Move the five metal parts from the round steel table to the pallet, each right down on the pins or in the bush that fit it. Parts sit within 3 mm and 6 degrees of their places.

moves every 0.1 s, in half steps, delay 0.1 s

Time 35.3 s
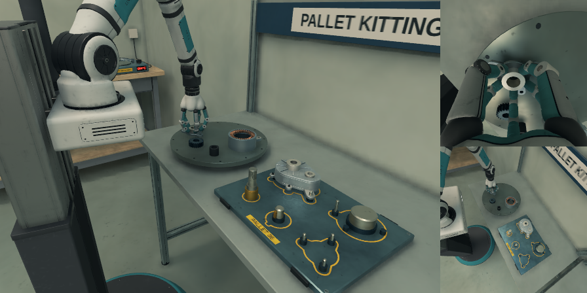C526 R474616535500600500581500441039t500471647i526492647m517523646r485521647l473491647e451467485

hold
Rt500517491i474508485m485480487r514480486l523508487
Rl523509487
hold
Rt500518491i473508484m484479486r516479485l524510486
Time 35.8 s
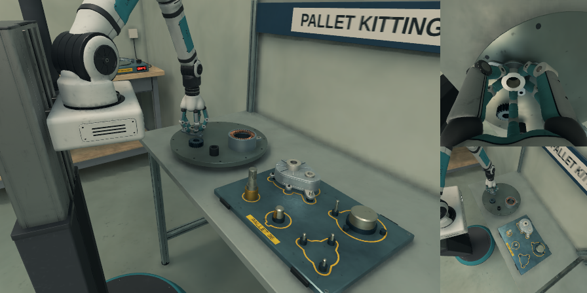C526 R474616535500600500581500441035t500474646i524493646m515521645r485520646l475491646e451467485

Rt500521489i470509481m482476483r518477482l527511483
Rt500523487i467510478m481474480r519474479l530512480
R499494497t500518491i473507484m485479486r515480486l524510486
R499484497t500517492i474507485m485480487l522509487
R499470497
R498460499
R497460498t500518490i472507483m484479485r516479485l524510486
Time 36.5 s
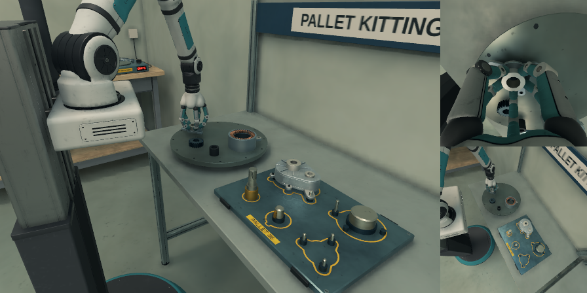C526 R474612535500600500581500441035t500474646i524493646m516521645r485520646l475491646e450465484

R498474496t500521488i469508480m482477482r517477482l527511483
R499490497t500523487i467509478m480474480r519474480l530512481
Rt500524486i465510476m479473478r520473478l531513479
hold
